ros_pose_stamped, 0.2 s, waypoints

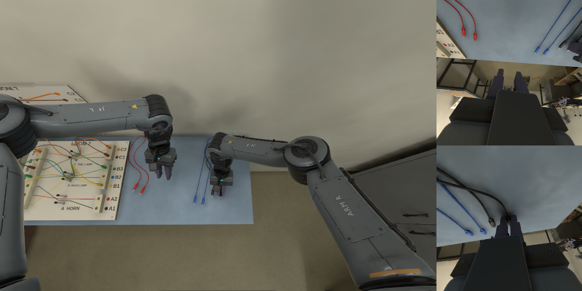R 320 -12 17, -50 2 -87, -4 -100 0, 10. L 362 204 181, -49 8 -87, -16 -99 0, 26. Base. Head 0 69. Camera 216 0 860, 36 0 -93, 0 -100 0
right_pose: {position: {x: 0.3199, y: -0.0116, z: 0.0174}, orientation: {x: -0.966, y: 0.021, z: 0.259, w: 0.005}}
right_gripper: {position: 0.0103}
left_pose: {position: {x: 0.3619, y: 0.2042, z: 0.1814}, orientation: {x: -0.963, y: 0.077, z: 0.258, w: 0.018}}
left_gripper: {position: 0.0255}
base: {forward: 0.0000, left: 0.0000, turn_left: 0.000}
head: {pan: 0.000, tilt: 1.200}

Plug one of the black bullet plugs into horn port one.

right_pose: {position: {x: 0.3191, y: -0.0126, z: 0.0219}, orientation: {x: -0.966, y: 0.022, z: 0.259, w: 0.003}}
right_gripper: {position: 0.0004}
left_pose: {position: {x: 0.3618, y: 0.1991, z: 0.1784}, orientation: {x: -0.963, y: 0.077, z: 0.258, w: 0.018}}
head: {pan: 0.002, tilt: 1.200}
